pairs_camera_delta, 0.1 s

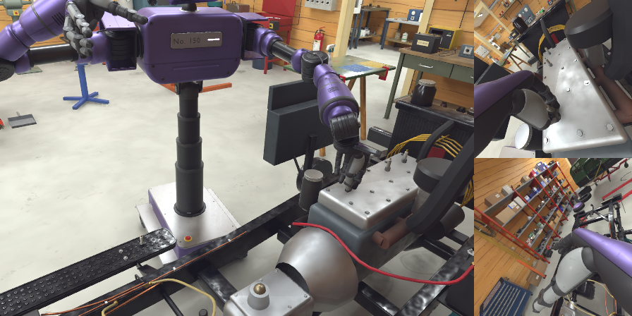R -365 -392 1083, 78 53 -33, -60 48 -65, 168, tips 26 -19 216, 37 182 218, 7 183 219, -22 184 213, -49 181 180. L 470 111 1491, -5 88 48, -61 35 -71, 9, tips 24 -64 217, 37 -98 219, 7 -102 220, -22 -96 213, -48 -99 191. Camera 1677, 5 -88 -47

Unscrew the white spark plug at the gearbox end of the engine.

R: position x=+0 y=-1 z=+1 rotation rx=-0.1 ry=+0.0 rz=-0.1 thumb thumb_x=+0 thumb_y=+0 thumb_z=+0 index index_x=+0 index_y=+0 index_z=+0 middle middle_x=+0 middle_y=+0 middle_z=+0 ring ring_x=+0 ring_y=+0 ring_z=+0 | L: position x=+1 y=-1 z=+0 rotation rx=+0.0 ry=+4.1 rz=+2.4 grip=-1 thumb thumb_x=+0 thumb_y=+2 thumb_z=+0 middle middle_x=+0 middle_y=+0 middle_z=+0 ring ring_x=+0 ring_y=-1 ring_z=+0 little little_x=+0 little_y=+0 little_z=+0
